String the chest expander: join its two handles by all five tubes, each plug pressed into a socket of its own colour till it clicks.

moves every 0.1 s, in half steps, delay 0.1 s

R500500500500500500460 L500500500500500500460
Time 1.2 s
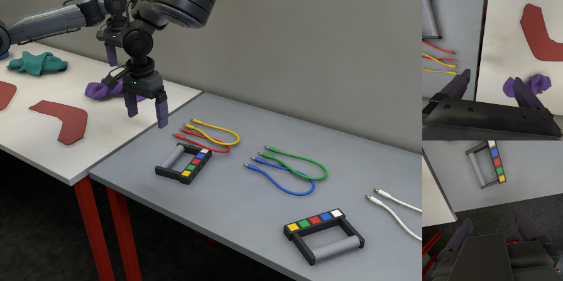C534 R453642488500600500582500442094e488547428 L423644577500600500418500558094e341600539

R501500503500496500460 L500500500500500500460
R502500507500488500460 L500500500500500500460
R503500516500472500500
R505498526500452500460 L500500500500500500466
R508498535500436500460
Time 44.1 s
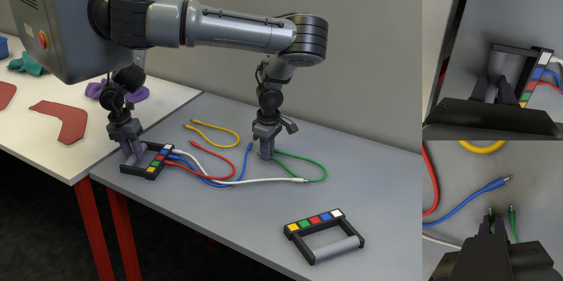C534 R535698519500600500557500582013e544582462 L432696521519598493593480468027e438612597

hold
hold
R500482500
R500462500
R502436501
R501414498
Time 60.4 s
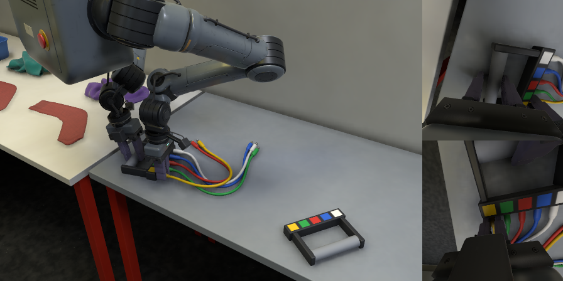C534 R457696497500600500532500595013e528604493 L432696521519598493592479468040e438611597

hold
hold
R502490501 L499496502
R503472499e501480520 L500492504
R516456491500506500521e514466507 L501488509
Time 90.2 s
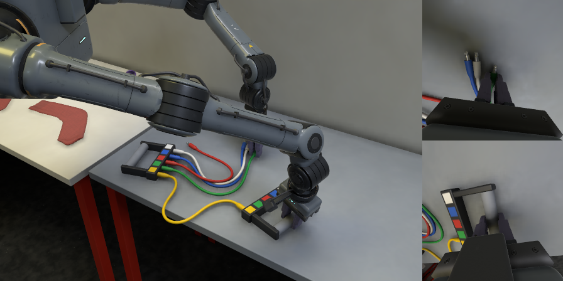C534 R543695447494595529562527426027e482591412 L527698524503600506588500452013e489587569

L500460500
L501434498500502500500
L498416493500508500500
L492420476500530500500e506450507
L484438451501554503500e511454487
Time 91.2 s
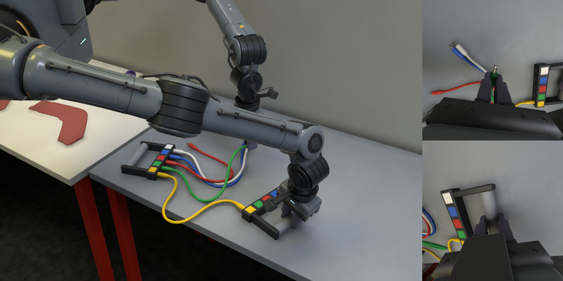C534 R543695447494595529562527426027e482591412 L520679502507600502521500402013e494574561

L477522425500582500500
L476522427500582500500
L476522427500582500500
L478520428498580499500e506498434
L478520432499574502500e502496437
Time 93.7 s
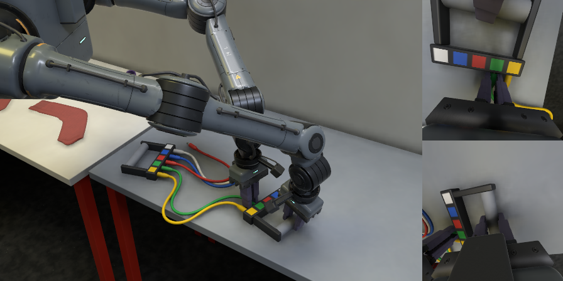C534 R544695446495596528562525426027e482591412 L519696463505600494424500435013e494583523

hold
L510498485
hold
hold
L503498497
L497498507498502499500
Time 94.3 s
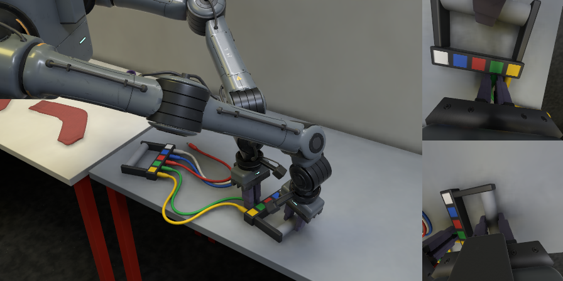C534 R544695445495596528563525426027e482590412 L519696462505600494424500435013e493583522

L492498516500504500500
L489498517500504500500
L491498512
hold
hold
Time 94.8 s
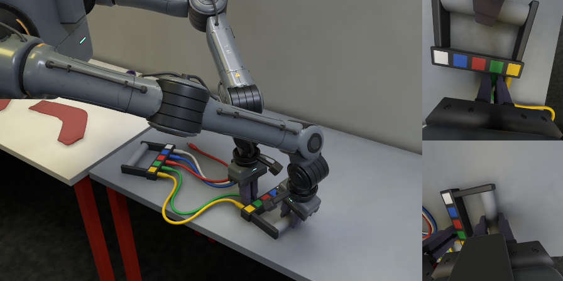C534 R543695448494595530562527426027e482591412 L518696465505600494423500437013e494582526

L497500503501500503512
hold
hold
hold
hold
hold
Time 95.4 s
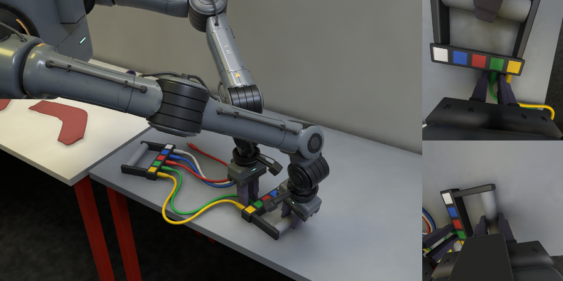C534 R543695447494595529562526426027e482591412 L517696466504600495423500437025e494582526

L500496500
L499480502
L498462506501496498500
L488452521501476498500
L476452540500454500500
L471470555499436502500
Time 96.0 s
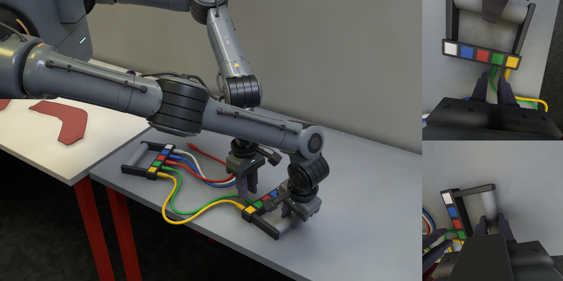C534 R543695447494595529562526426027e482591412 L515687469506600495432500427025e496576534

L467492560499422502500e500506562
L463502563499416502500
L463502563500416500500
L465502564502416501500
L463502563500416500500
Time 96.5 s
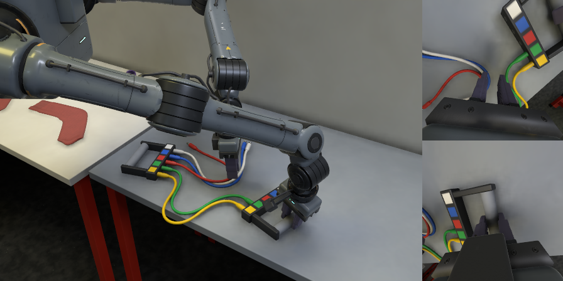C534 R543695447494596529562526426027e482591412 L506684486507600500501500400025e495580552

L463502565500416500500
L463502565499416502500e484512554
L464502561499416502500
L463502563502418501500
L463502563502416501500
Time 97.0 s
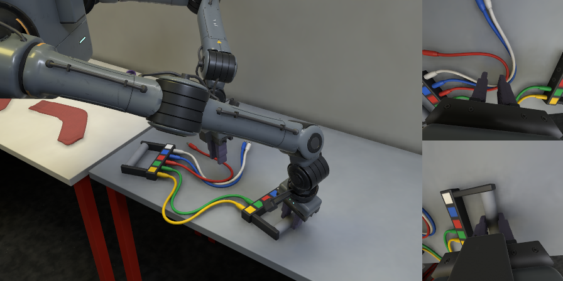C534 R543695447494595529562526426027e482591412 L496685504505600504573499432025e490585568

L463502563500416500500e481490551
L463502563500416500500e480484554
L463500563500416500500e472494558
L462502562499416502500
L462502561499418502500
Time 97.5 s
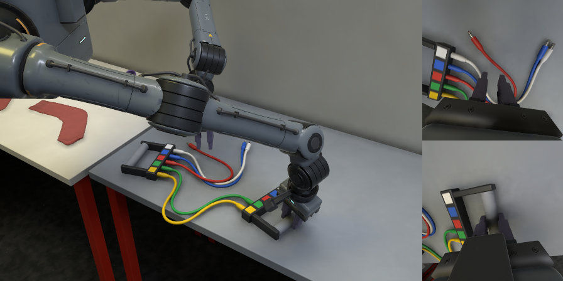C534 R543695447494595529562526426027e482591412 L485685521500600506600499506025e482584584

L468500556502426501500
L474500548500436500500
L480502531500456500500
L489502517500476500500
L495500509500486500500
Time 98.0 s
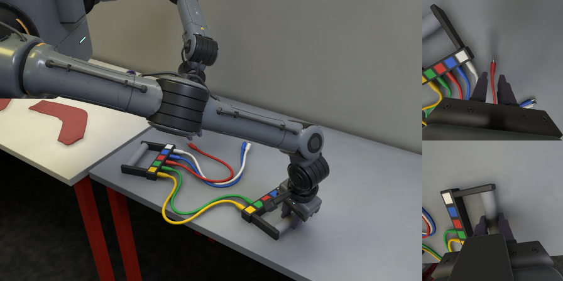C534 R543695447494595529562526426027e482591412 L478685534496600505580500560025e473584596

L496500509500490500500
L498500506
hold
hold
L501518498e507502492
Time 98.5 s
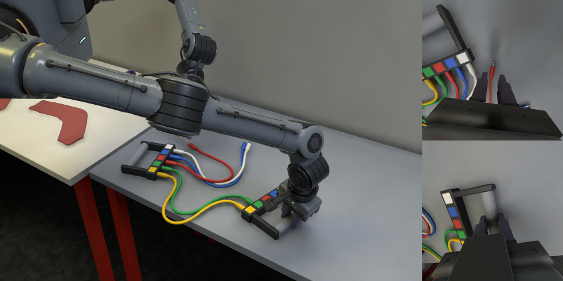C534 R543695447494595529562526426027e482591412 L477685535496600505576500564025e471584597

L501534496
L501540496
L500538500
L500536500
L500530500500500500500
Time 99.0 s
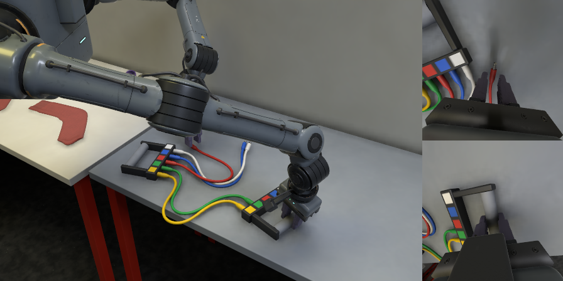C534 R543695447494595529562527426027e482591412 L477694535496600505577500564025e473589594

L500518500
hold
hold
L500498500500500500475
hold
L500500500
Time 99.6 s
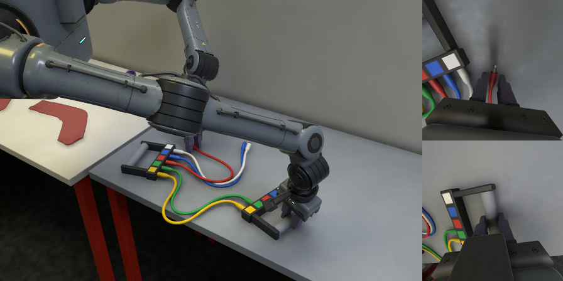C534 R543695447494595529562526426027e482591412 L477698535496600505577500564025e473590594

hold
hold
hold
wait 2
L500482500
L500460500
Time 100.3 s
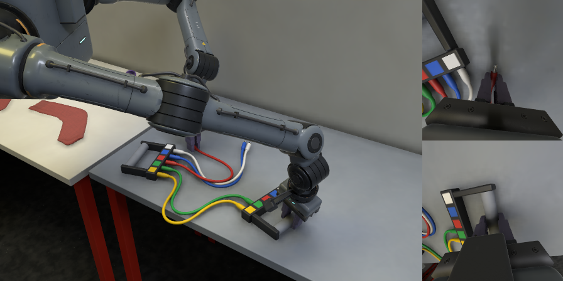C534 R543695447494595529562526426027e482591412 L477697535496600505577500564012e473589594

L502436501500502500500
L503420497500506500500
L513418483500526500500e524446488
L523428468502550501500e551424461
L531460456502568501500e555442444
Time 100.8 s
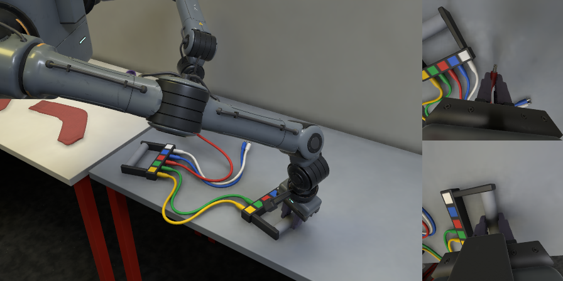C534 R543695447494595529562527426027e482591412 L479678532497600505585500553012e477576593

L535492453502578501500e546476440
L533508451499580502500e537494441
L536512449500580500500e534496444
L538512450500582500500
L536512449500580500500
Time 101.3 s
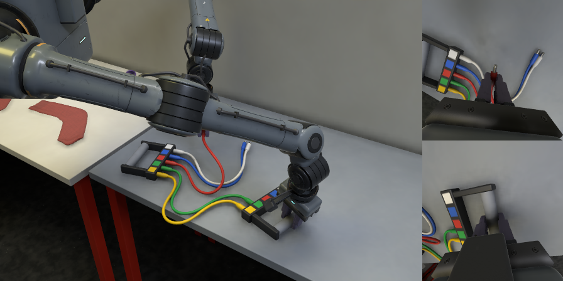C534 R543695447494595529562527426027e482591412 L489677519501600507598500480012e488572576

L536512449498580499500
L536512449498582499500
L536512449501582498500
L537512448501580498500
L534512449500580500500
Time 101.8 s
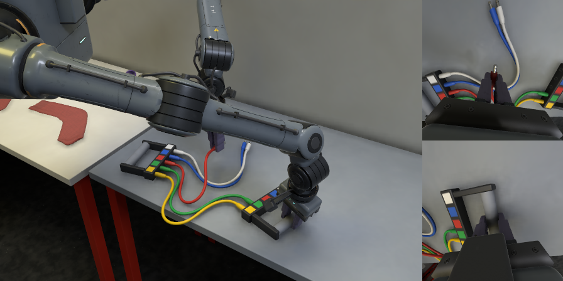C534 R543695447494595529562527426027e482591412 L499680505506600504555500417012e493573563

L533512451500582500500
L535512451498582499500
L536512449498580499500
L534512449500580500500e508490443
L532512448500582500500e508486439
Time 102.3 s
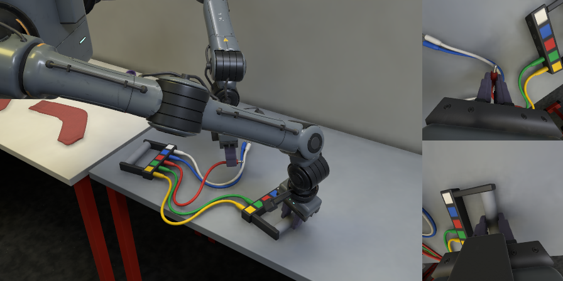C534 R543695447494595529562527426027e481591413 L509684491507600499481500402012e496571549

L533512451500580500500e505492442
L532514454500572500500e501514458
L528520459498552499500e499524463
L523530468498532499500e498528465
L517530477501516498500
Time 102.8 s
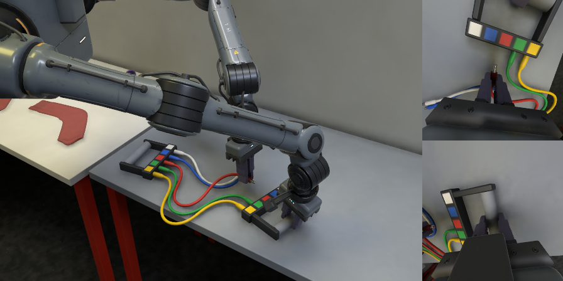C534 R543695447494595529562527426027e482591412 L518689478504600495426499432012e496574536

L513528483
L507518492
hold
hold
hold
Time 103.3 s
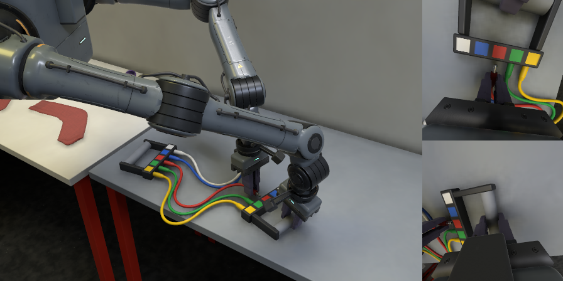C534 R543695447494595529562527426027e482591412 L520694475505600495424500435012e496578532

L504506495500502500500
L508512490
L509510486
L509504486
L511500487
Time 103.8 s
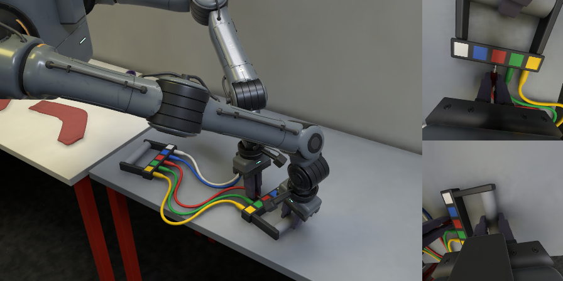C534 R543695447494595529562527426027e482591412 L522696472505600495423500436012e495580529

L512498485498500499500
L515498482
L518498479497502497500
L520500475495502496500
L521500474
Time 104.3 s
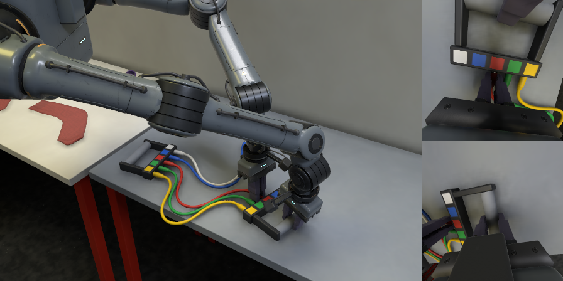C534 R544695446495596528561525425027e482591412 L524696469504600495423500437012e494581525

hold
hold
L509498488
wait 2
L501498496
L494498504499498497500
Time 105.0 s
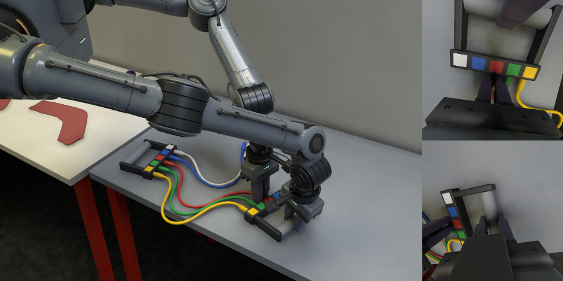C534 R545695445496596528561525425027e482591412 L526696468504600494422500437012e494581524

L489498511500498500500
L489498513
L492498510500500500500
hold
hold
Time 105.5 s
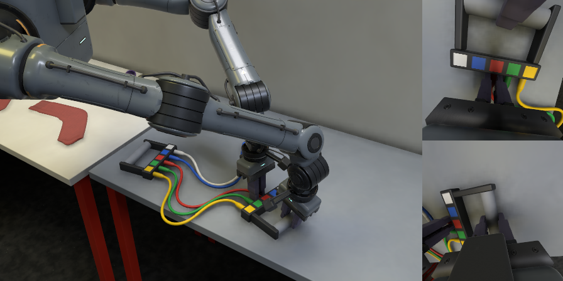C534 R543695448494595530562527426027e482591412 L523696471505600495423500436012e495580527

L497500503500500500513
hold
hold
hold
hold
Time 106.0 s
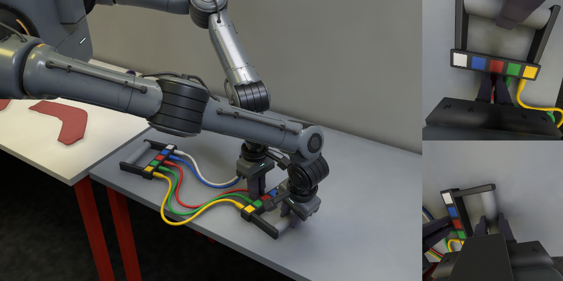C534 R543695447494595529562527426027e482591412 L523696471505600495423500436020e495580527

hold
L500496500
L499482502
L498466506502496501500
L499452521500480500500
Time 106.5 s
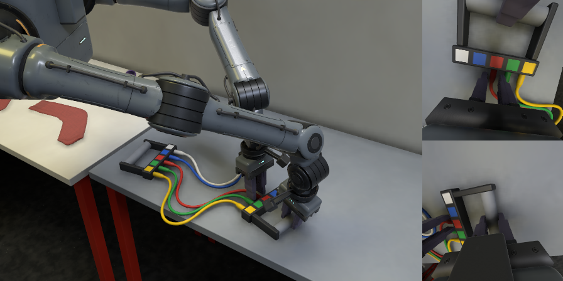C534 R543695447494595529562526426027e482591412 L523692471505600495424501435025e496577529

L497448542499462502500
L500468564499442502500
L499492572500428500500
L497502576500422500500e496510569
L498502578500422500500e493508566
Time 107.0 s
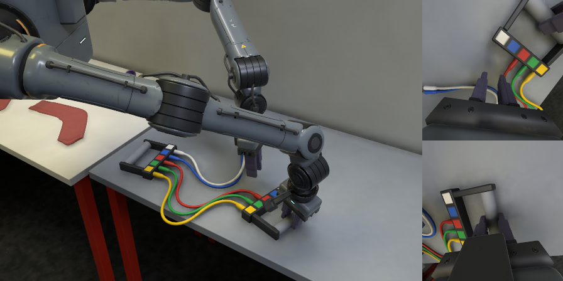C534 R543695447494595529562526426027e482591412 L522685488507600498471500404025e496575548

L500502579500422500500e489512564
L498502578500420500500e488508562
L496502578499420502500e483512562
L498500578500422500500e482512559
L498502578502422501500
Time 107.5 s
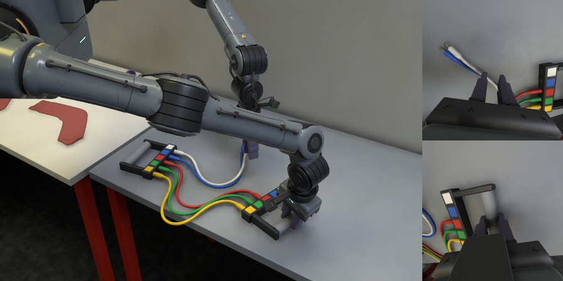C534 R543695447494595529562526426027e482591412 L522685510506600503546500411025e492577565

L499502577500422500500
L497500576500424500500
L497500570500430500500
L499502553500446500500
L499502536500462500500
